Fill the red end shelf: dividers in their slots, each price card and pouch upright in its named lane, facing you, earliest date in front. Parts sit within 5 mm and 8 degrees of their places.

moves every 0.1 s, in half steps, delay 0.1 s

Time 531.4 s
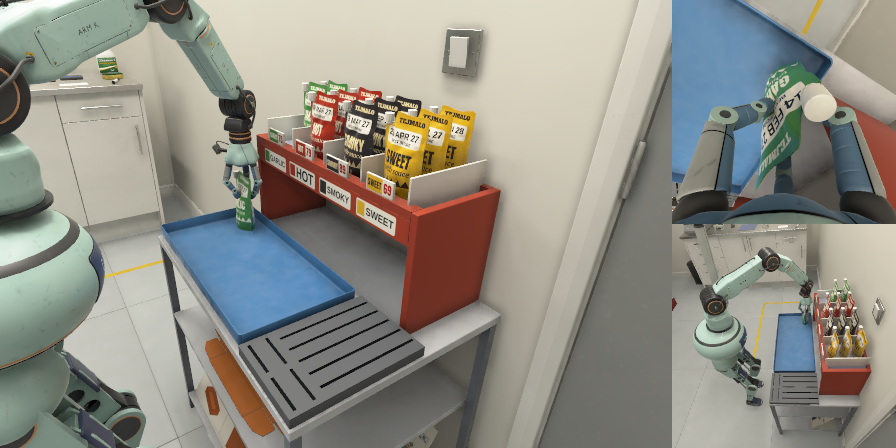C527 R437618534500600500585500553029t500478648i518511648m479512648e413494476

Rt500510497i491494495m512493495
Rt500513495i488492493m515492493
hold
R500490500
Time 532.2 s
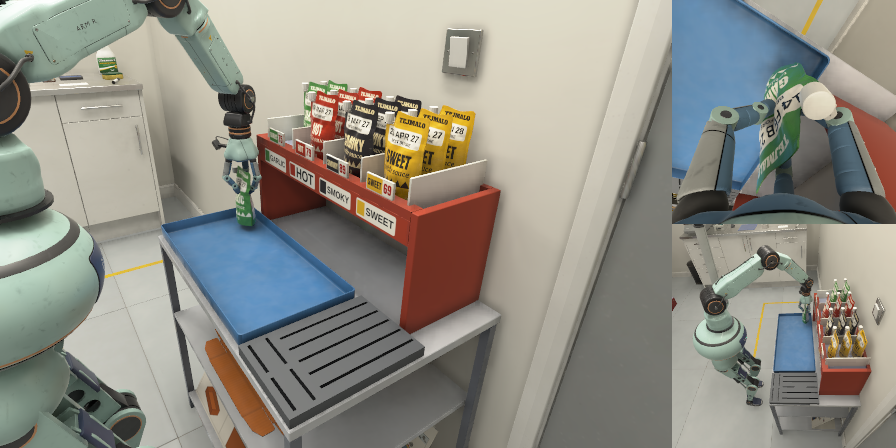C527 R437613533500600500585500553020t500481646i515508646m484509646e413490475

R506404477
R511398471i490495495
R513396469
R515394467
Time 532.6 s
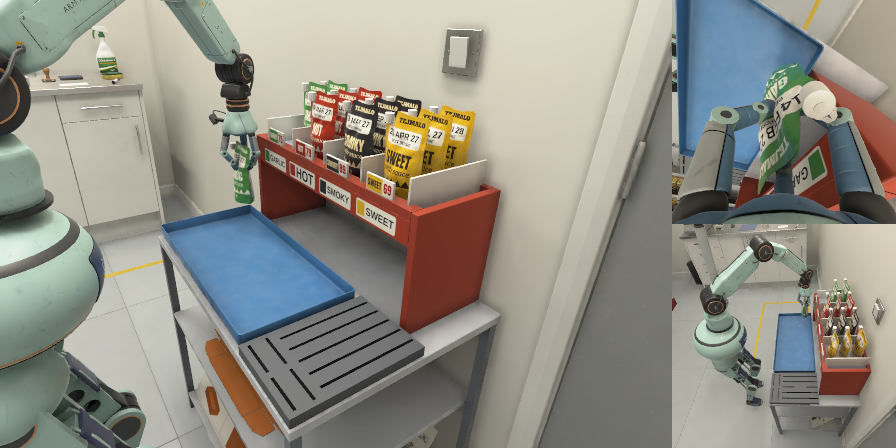C527 R438593529500600500585500553019t500481646i515508646m485509646e411475467

R517396468498498500500
R521394472
R525394472500498502500
R530396477500498502500
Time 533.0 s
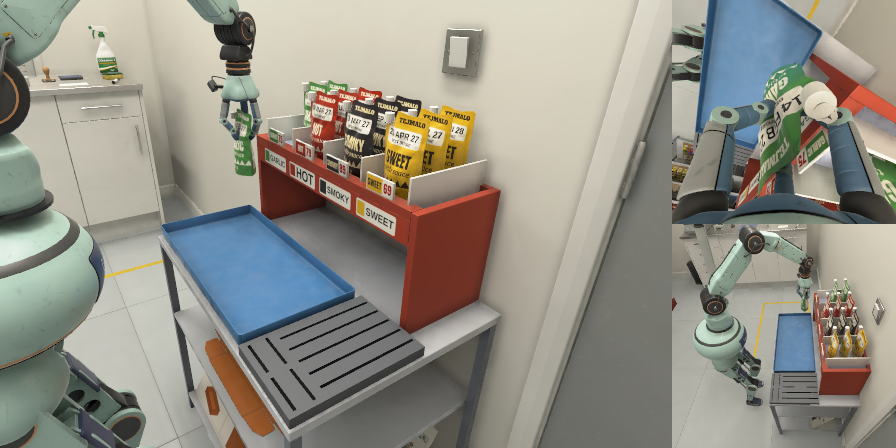C527 R442570522501600500584499554019t500482646i515508646m485509646e409461455

R538396484498498500500
R547404495498498500500
R558412508
R570432521500498500500
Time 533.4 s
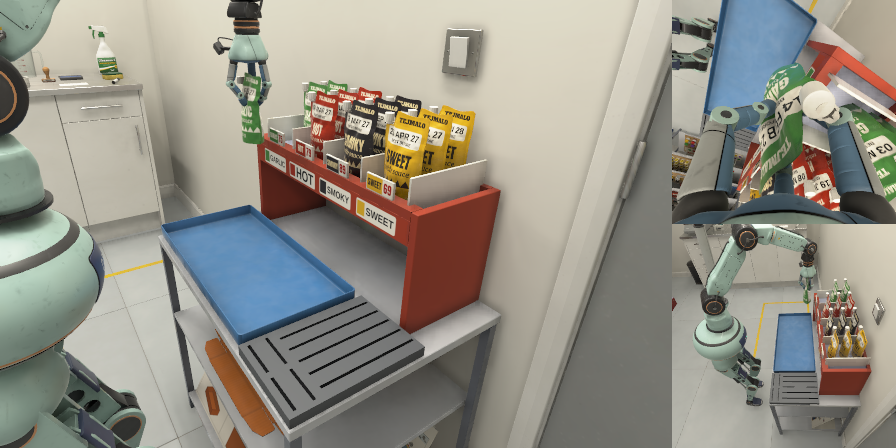C527 R450547519500600500583500555019t500482646i514508646m485509646e409455448

R577458536500496500500
R574490545
R568520549
R554544542500498498500
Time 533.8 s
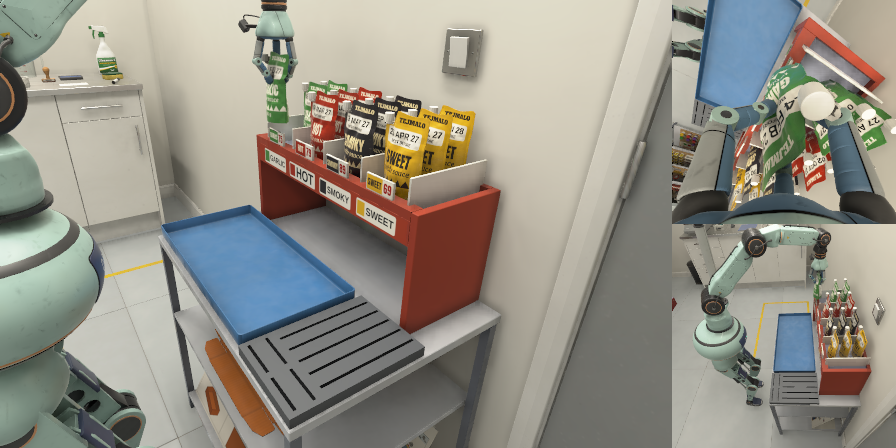C527 R466538526499600500582501557019t500482646i514508646m485509646e417466455

R535562530
R518562518
R509548509
R504526502
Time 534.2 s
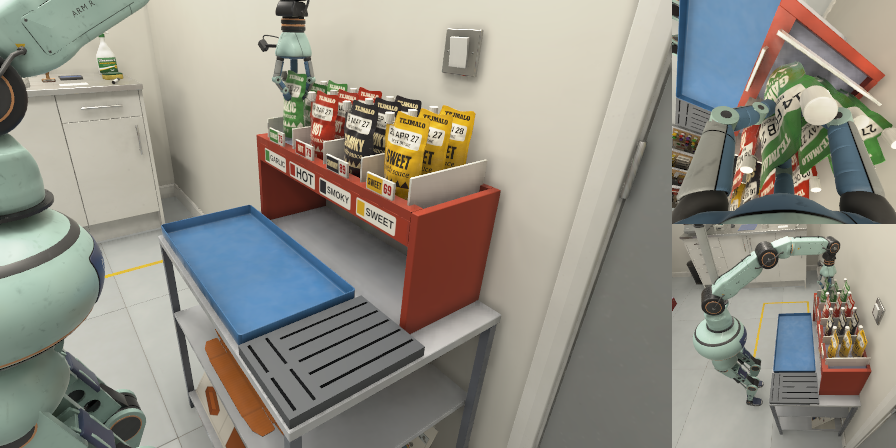C527 R475550533500600499582501558019t500482646i514508646m485509646e424481462

R500508500
hold
hold
hold
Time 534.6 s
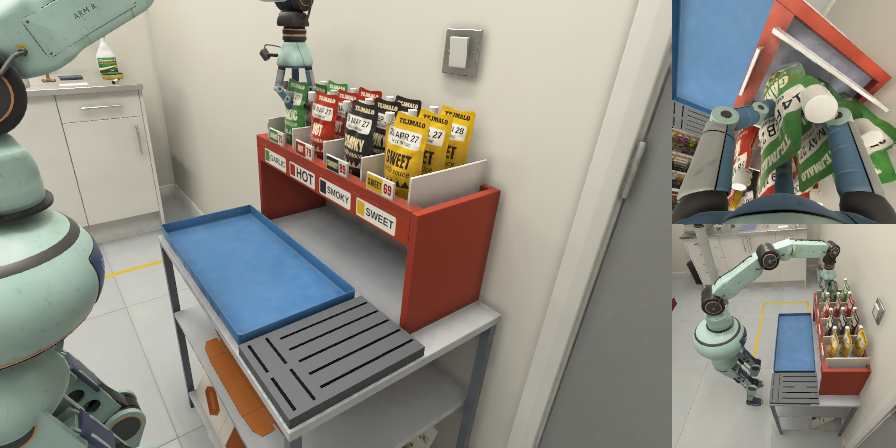C527 R475554533500600500582500557019t500482646i514508646m485509646e425482463

hold
hold
hold
R498502498
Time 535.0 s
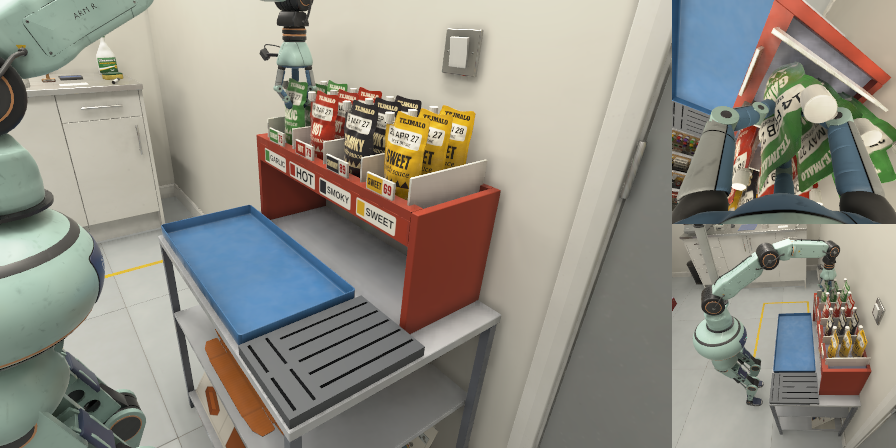C527 R475554533500600500582500557019t500482646i514508646m485509646e424482463

R496508498
R496512500
R498512500
R500508500
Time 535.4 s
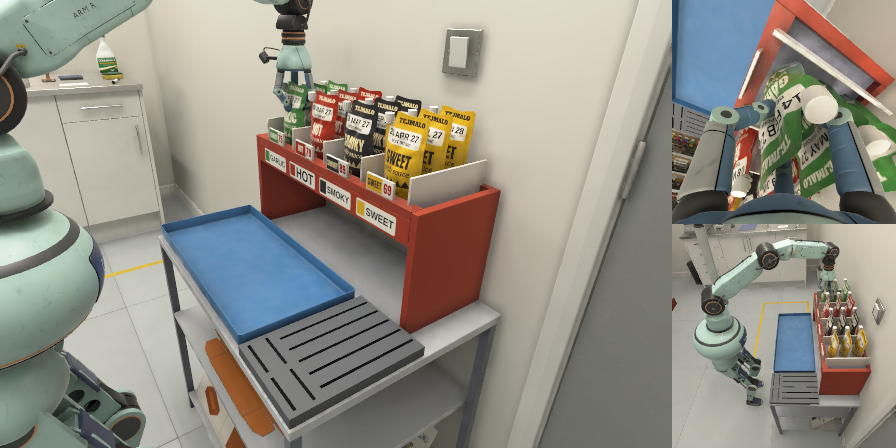C527 R475556533500600500582500557019t500482646i514508646m485509646e424481463

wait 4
R500500500t500508497
Rt500502498i497498497m504498497
Rt500492500i507504500m493504500
Rt500485501i514508501m487508501
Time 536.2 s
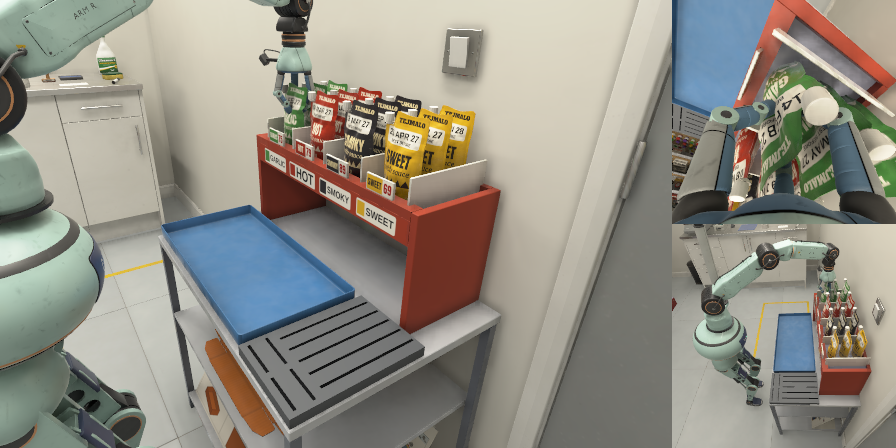C527 R475557533500600500582500557020t500481646i515509646m484509646e424482463

Rt500486501i514508501m487508501
Ri511507501m490506501
Rt500496500i505503500
Rm499500500
